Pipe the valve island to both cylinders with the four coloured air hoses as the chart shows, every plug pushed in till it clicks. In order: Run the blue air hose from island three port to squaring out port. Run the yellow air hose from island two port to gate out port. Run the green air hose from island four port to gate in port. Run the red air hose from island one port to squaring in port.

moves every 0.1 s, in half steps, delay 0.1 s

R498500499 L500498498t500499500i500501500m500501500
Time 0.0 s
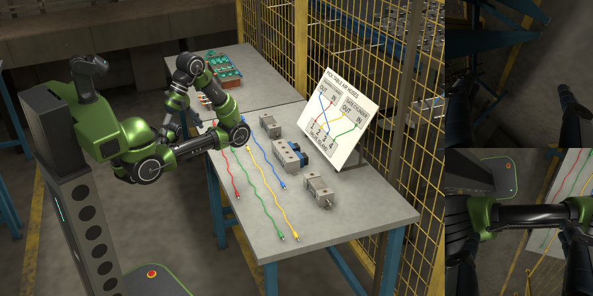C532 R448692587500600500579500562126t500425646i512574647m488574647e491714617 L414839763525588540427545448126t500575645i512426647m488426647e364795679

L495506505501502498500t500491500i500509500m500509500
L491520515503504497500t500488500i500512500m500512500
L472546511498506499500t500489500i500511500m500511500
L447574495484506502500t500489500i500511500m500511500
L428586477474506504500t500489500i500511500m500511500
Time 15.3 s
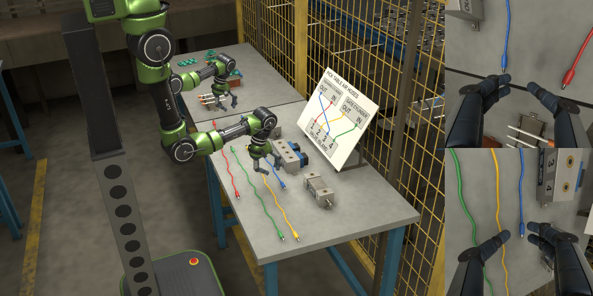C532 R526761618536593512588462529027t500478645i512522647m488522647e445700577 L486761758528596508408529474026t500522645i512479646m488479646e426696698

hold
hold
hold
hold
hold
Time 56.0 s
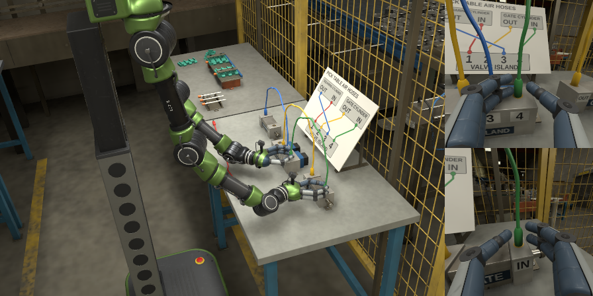C532 R571761583600499504504494400025t500478646i512520647m488520647e455699571 L547761642599499514514505401023t500522645i512480646m488485645e434697671

R499498502 Lt500499500m500488502
Lm500488502
R499496502 L499498504m500488503
R497496503 L497498505m500487503
R492496502 L493496506
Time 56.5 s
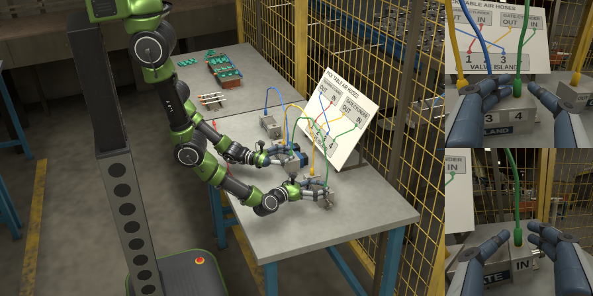C532 R571761583600499504504494400028t500477646i512522646m488522647e455699571 L547761642599499514514505401026t500523646i512478646m488482645e434697671

R476492502 L477494508m500488502
R457490503497498503500 L459490510502504501500m500489502
R445488504489490507500 L444488516509510510500
R445486504481484513500 L440486525515516519500m500495501
R450486504475480515500 L445486535520518522500m500504500
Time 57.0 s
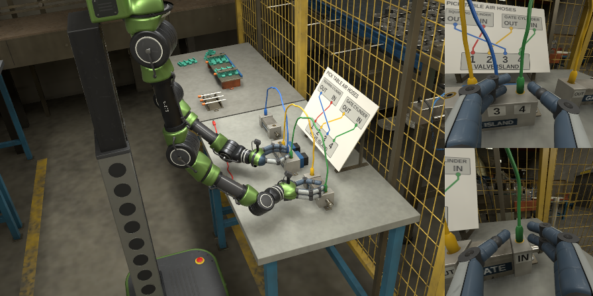C532 R566760583600501506506492401027t500477646i512522646m488522647e447700572 L541760643599501512512507401031t500523646i512478646m488471648e424700675

R458490504475482517500 L450488539520518522500m500508499
R462492505475482517500 L455490542519518520500m500508498
R463492507475480517500 L454490547520518522500
R455492511470478520500 L449490560523520525500m500503499
R448490515467474523500 L441492575526524530500
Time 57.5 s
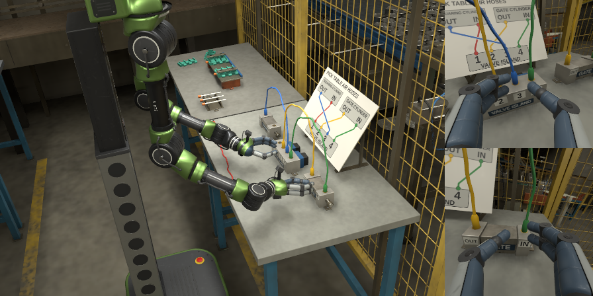C532 R556758585597515519522476406027t500477646i512522646m488522647e434701574 L531758651599516499495521402028t500523646i512478646m488477647e403700681

R441488519463472524500 L432494589530526536500
R437490522461470526500 L427494601533526539500
R436494524459468527500 L427496609533528539500
R438494526459468527500 L427498618533528539500
R437496526459468527500 L428498621533528539500
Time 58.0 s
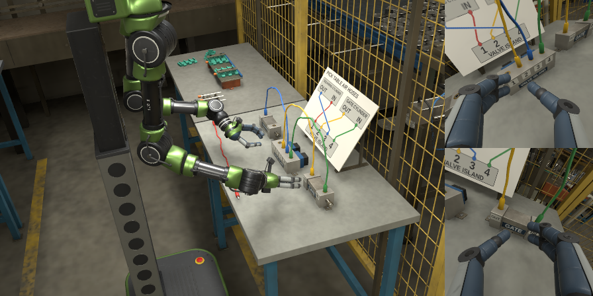C532 R545757589588537530544459420027t500477646i512522646m488522647e424699577 L518756667591539487472536411027t500523646i512478646m488478646e392699676

R437498528461470526500 L428498623533528539500
R436500531461470526500 L428500623530528538500
R436500531461470526500 L428502625530528536500
R434502531463470526500 L428504625530526536500
R432504532463472526500 L430504625531526533500
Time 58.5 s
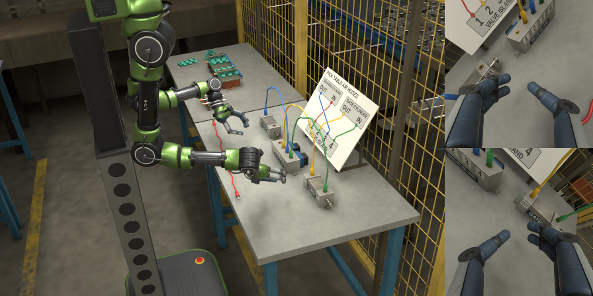C532 R529757596568565534572450451027t500477646i512522646m488522647e419698575 L500757697571569482441543432027t500523646i512478646m488478646e399700672

R431508530463472526500 L432506622536524528500
R429510530463472526500 L431508620539524523500
R427512529463470526500 L428512617541524523500
R422516528463470526500 L428516617540528527500
R418520525463470526500 L429522611535530534500
